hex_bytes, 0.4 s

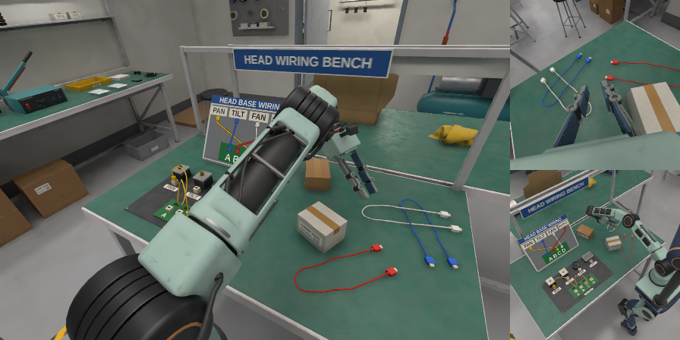R 287 473 562, 41 70 -59, -80 -3 -60, 30. Base. Camera 1408, -4 56 83, 100 8 0

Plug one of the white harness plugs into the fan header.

9833DEA4FC118D0478BFF800800800
